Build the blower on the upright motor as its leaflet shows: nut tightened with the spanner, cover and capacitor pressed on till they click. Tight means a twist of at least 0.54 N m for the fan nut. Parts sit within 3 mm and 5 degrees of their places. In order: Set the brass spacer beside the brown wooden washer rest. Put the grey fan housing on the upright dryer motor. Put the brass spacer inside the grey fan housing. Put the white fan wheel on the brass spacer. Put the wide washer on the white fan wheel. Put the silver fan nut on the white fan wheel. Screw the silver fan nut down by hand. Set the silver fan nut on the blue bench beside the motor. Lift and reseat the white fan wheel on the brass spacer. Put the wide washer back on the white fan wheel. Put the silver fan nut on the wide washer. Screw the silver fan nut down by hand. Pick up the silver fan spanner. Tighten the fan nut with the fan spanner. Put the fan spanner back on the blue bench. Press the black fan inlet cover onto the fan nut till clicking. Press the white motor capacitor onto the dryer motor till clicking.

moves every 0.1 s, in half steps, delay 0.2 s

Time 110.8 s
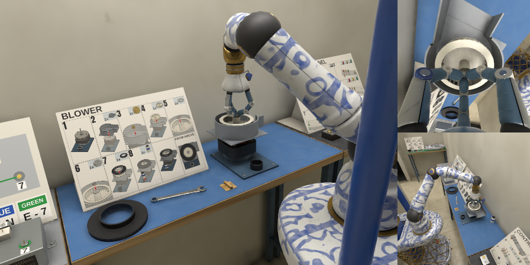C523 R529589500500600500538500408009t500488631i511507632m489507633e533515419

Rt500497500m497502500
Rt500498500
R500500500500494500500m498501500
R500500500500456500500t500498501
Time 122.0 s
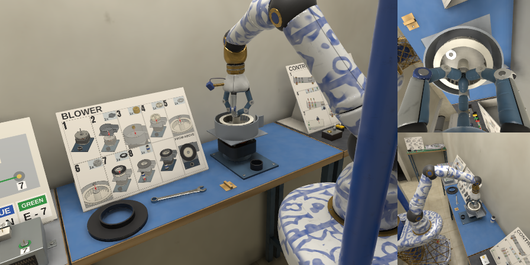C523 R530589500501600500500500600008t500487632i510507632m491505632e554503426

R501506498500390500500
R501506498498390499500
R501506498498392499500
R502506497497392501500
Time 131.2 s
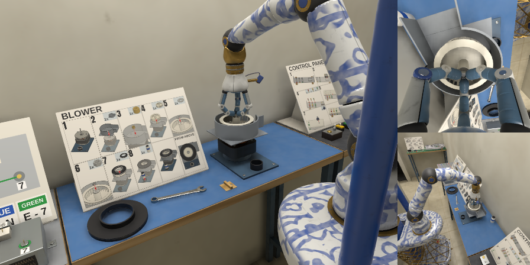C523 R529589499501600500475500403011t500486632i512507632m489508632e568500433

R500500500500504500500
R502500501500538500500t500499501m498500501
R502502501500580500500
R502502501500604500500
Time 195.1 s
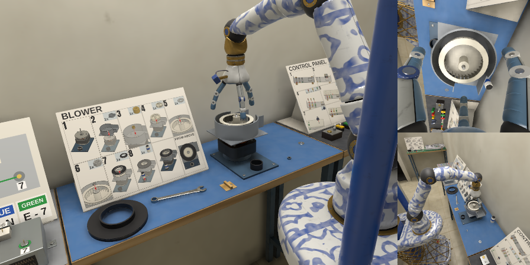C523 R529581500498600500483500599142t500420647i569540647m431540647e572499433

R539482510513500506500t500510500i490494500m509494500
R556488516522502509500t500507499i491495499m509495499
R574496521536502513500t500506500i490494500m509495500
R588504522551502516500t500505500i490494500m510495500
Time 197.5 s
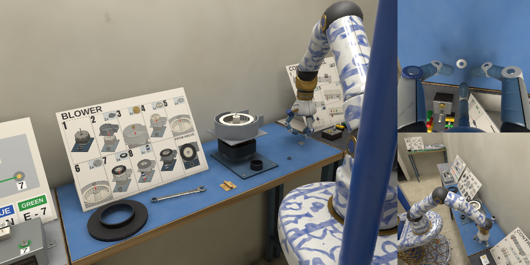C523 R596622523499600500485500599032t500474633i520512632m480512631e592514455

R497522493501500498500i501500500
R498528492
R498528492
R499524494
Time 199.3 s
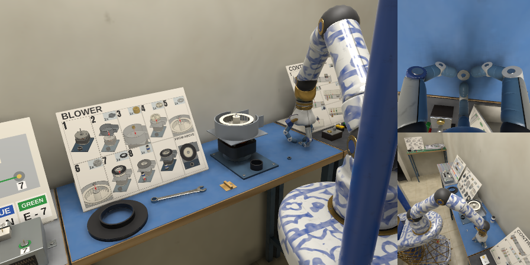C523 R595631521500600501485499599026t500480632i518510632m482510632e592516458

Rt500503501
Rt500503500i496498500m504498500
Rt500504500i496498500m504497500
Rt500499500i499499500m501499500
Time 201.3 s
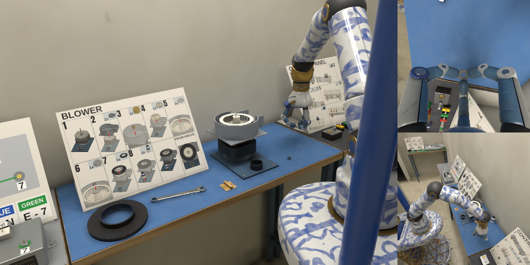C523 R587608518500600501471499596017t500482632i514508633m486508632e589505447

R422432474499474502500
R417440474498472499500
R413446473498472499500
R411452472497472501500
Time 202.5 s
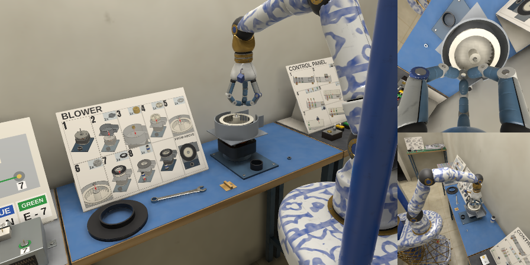C523 R533581501500600501426500567017t500482632i514508633m486508632e574498433

R490530496
R498518499
hold
hold
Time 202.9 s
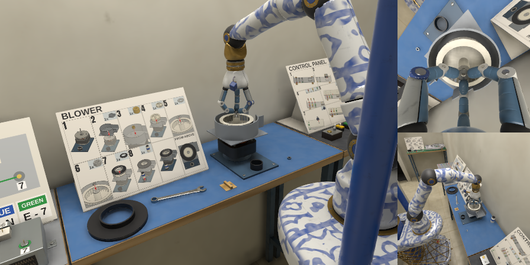C523 R529587499499600500425499566017t500482632i514508633m486508632e573500435

hold
R500502500
R500504500
R500506500t500502499i495497496
R502506501
R502506501
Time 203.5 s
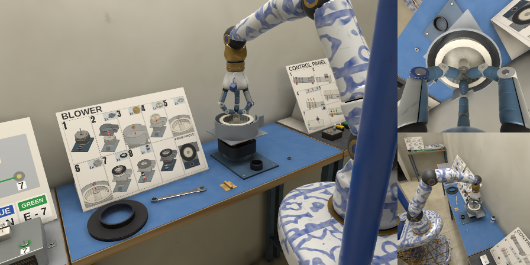C523 R529587499499600500425499566017t500482632i514508633m486508632e573500435

R500506500502500501500
R500500500500500500500
R501498498t500504498i495499498m504498498
hold
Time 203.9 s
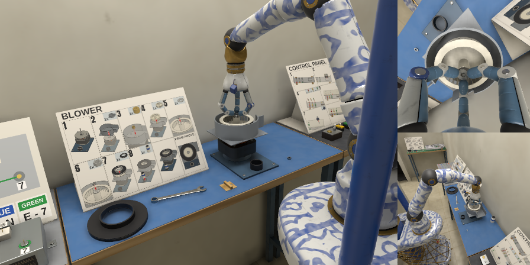C523 R529588500499600501425499566018t500482633i515507632m486508632e573500435

hold
hold
hold
R500492500
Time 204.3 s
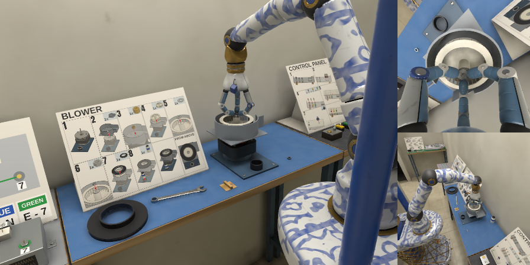C523 R529588499499600500425499566017t500482633i514508632m486508632e573500435

R500488500
R500490500
hold
hold
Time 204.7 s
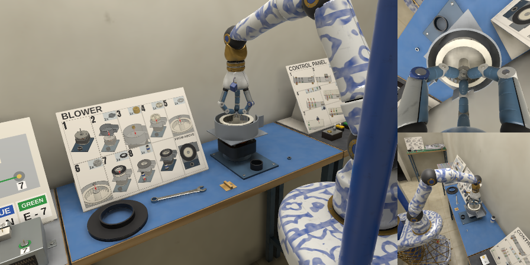C523 R529586499499600500425499566017t500482633i514508632m486508632e573499434

hold
R500502500502500501500
R499504502
R499504502
R499504502
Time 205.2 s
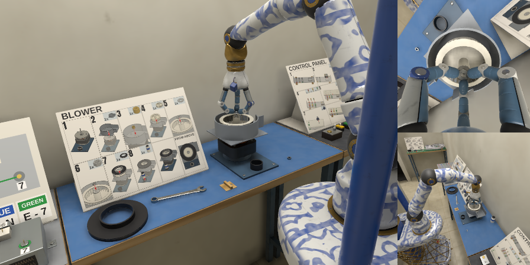C523 R529587500499600501425499566017t500482633i514508632m486508632e573499434

R500504500
R500506500
R500508500
R500506500
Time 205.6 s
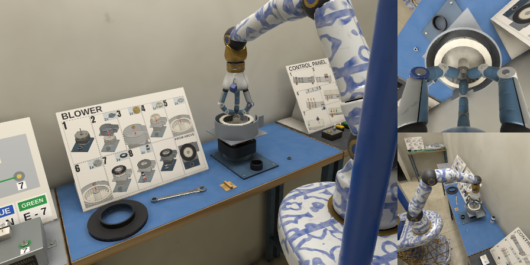C523 R529588500499600501425498566017t500482633i514508632m486508632e573500435

R500506500
R500506500
R500504500
R500502500
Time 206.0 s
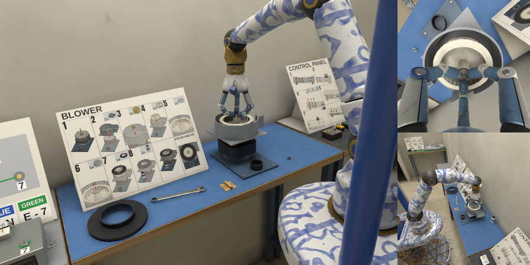C523 R529589500499600501425499566017t500482633i514508632m486508632e573500435

R500504500
hold
R500502500
R500500500
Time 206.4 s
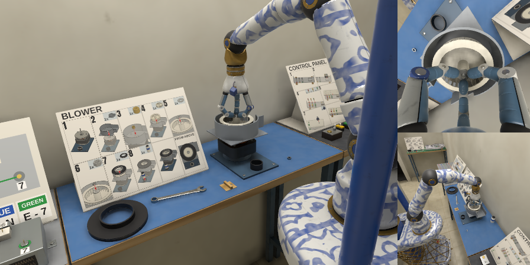C523 R529590500499600501425498566017t500483632i514508632m486508632e572500435

hold
hold
Ri497497498
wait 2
Rt500502499i498498499m503499498
Rt500501500i499500500m501500500
Rt500499500i501501500m499500500
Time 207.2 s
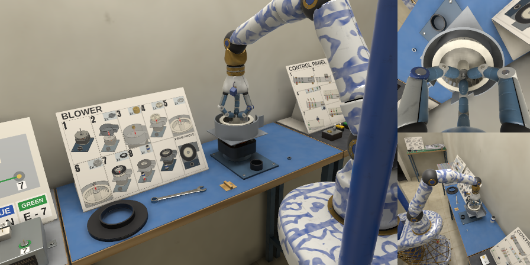C523 R529590500499600501425498566017t500483632i514508632m486508632e572500435

Rt500498500i502501500m498501500
Rt500497500i503501500m497501500
Rt500496500i503502500m497502500
Rt500490501i507504500m493504500
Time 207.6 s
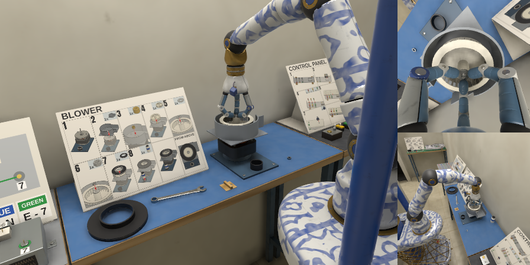C523 R529590500499600501425498566019t500482632i515509632m485508632e572500435

Rt500492500i507504500m493504500
Rt500495500
Rm497502500
R500496500t500501500
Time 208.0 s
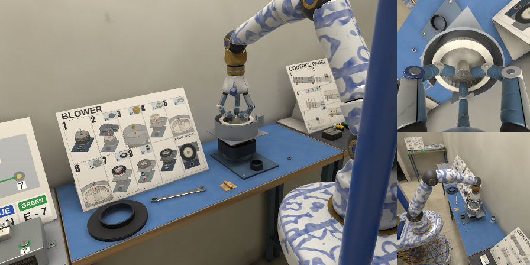C523 R529590500499600501425498566035t500473633i521513632m478512632e572500435

R500490500
R500486500
R500482500
R501484498
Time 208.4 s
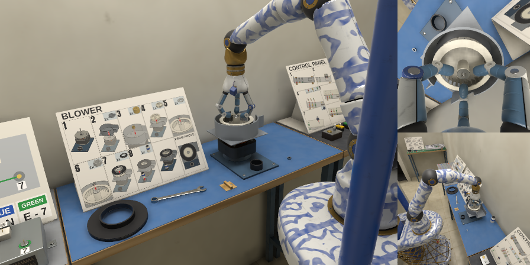C523 R529589500499600501425498566038t500473633i523513632m477513632e573500435

R501492498
hold
hold
R504486500502496501500t500505500i496498500m504498500
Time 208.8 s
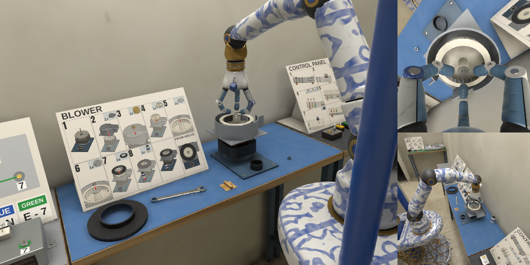C523 R529586500499600501425498566038t500473633i523513632m477513632e573499434

R513474499503492502500
R531474491513486506500t500505500i496497500m504498500
R549482486524480508500t500500499i499499499m502499499
R568492482539472510500t500502499i496498498m504498498
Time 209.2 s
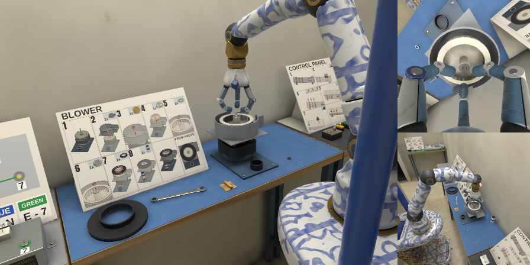C523 R532582499496600505421494561029t500478633i520512632m480512632e576496430

R579506479551462509500t500498500i499500500m501500500
R590524476555452499500t500501499i497498499m502498499
R596538475549446486500t500500501i501500501m500500501
R595556477534442472500t500502500i499499500m502499500
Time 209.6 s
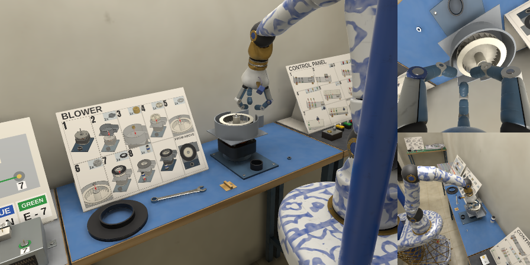C523 R546583496486594532410474536026t500478632i518511632m482511632e586488407

R590570481516438460500t500503499i497498498m504498498
R574580487486440458500t500500501i501501501m499500501
R557584491462444459500t500499501m498501501
R543582496451452469500
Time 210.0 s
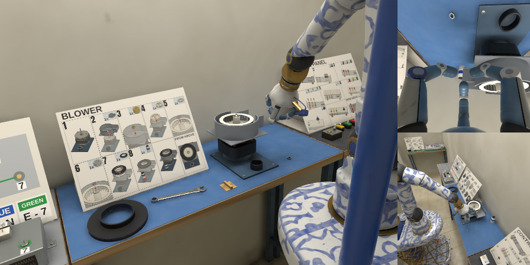C523 R566596492488589544401492489021t500480632i516509631m484509631e588488407

R527576498451460481500
R514566500463470488500
R506556502476480492500
R503544499488490497500
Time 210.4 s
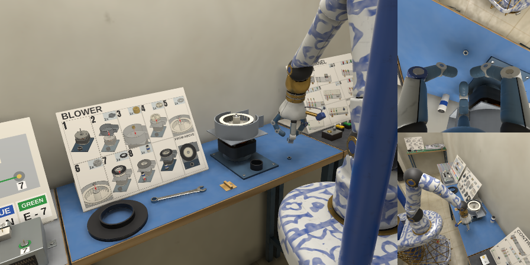C523 R574615491498600506411501454026t500479633i518511633m482510632e588495430

R503532499496494500500
R500516500
hold
R500500500
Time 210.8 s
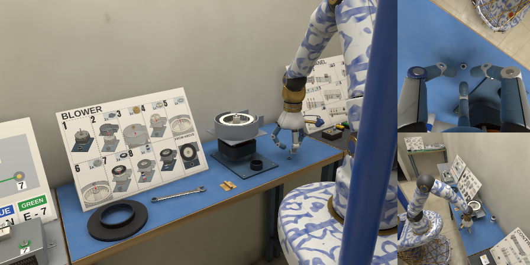C523 R575622491499600500414499449026t500479633i518511633m482510632e588499437

hold
R500502500
R500510500
R502522501499500497500
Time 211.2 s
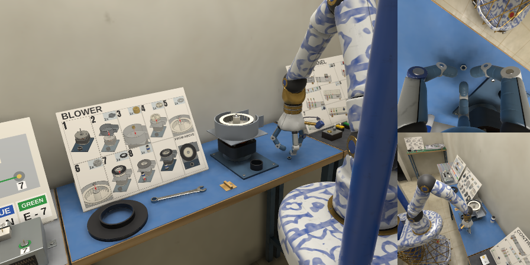C523 R575623490499600500414499449026t500479633i518511633m482510632e588499438

R502528501
R500528500
R500522500
R500516500
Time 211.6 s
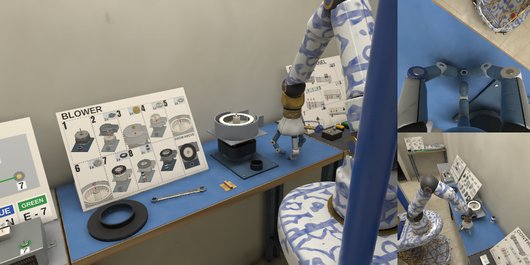C523 R575629491500600500414500449026t500479633i518511633m482510632e587502441

R500510500
hold
R501500498500502500500
hold
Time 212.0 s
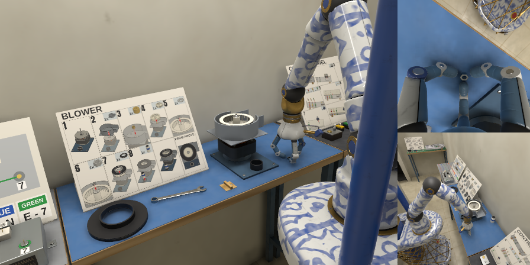C523 R575631491500600500414500449026t500479633i518511632m482510632e587503443

hold
R500502500
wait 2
R500504500
hold
Ri500499500
R500502500
Rt500503501i498498501m502499501
Rt500505500i496498500m504498500
R500504500
Rt500504500i496498500m504497500
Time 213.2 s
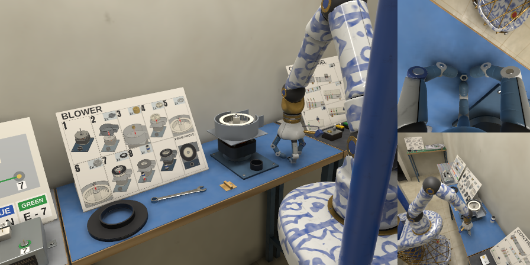C523 R575631491500600500414500450022t500481633i517509633m483510633e587503443

Rt500503500i496498500m504498500
R500502500t500503501m504498501
Rt500503501i496498501m504498501
Rt500504501i496498501m504498501
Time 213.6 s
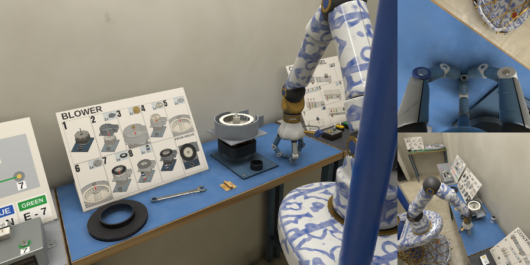C523 R575631491500600500414500450012t500486632i512507632m488507632e587503443

R500504500t500499500i499500500m500499500
Rt500501498i497498497m503498497
Rt500503496i495497495m505497495
R500502500i494497496m506497496
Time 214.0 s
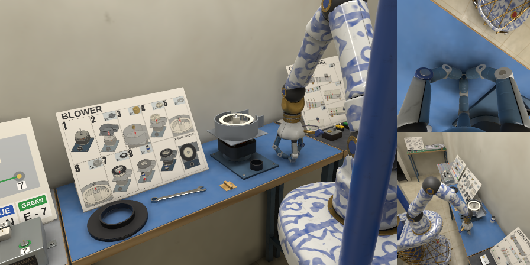C523 R575630491500600500414500450010t500487633i511507633m489506633e587503443

Ri495497497
R500502500t500503499
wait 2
R501486498500498500500
R500470496500496500500
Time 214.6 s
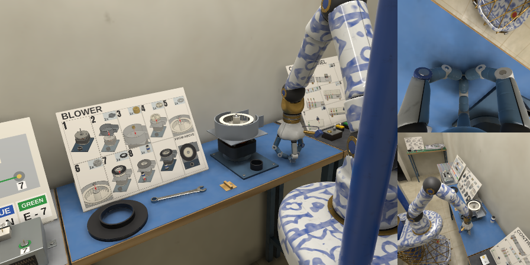C523 R575631491500600500414500450008t500487632i511506631m490506631e587503443

R500454481500492500500
R498444466500484500500
R494434454500476500500
R485426445499470502500
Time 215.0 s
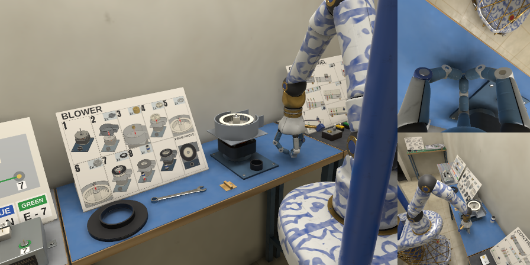C523 R575620485500600501419501442008t500488632i511506632m490506631e588497435

R470418450497462501500
R458412462498454499500
R442414483498450499500
R430418503497450501500
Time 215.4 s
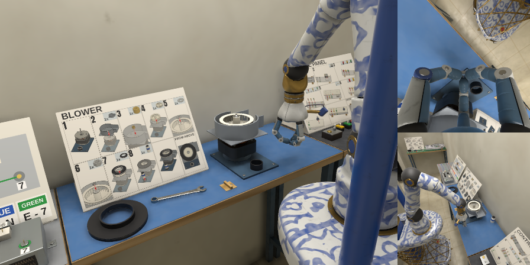C523 R569604476500600501436501423008t500488632i511506632m490506631e588490416

R420428523497448501500
R417438538499448502500
R416450551499450502500
R417460561499454502500
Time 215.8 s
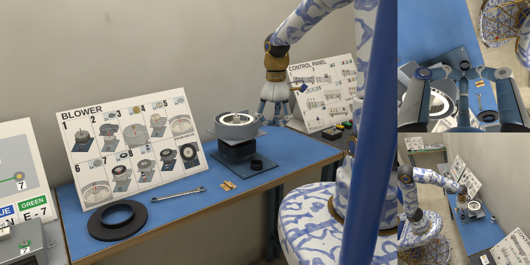C523 R551587481500600501473501404008t500488632i511506632m490506631e586489414

R421470566499460502500
R427482563499466502500
R439496556501474503500
R452510546502482501500t500503498m504497498
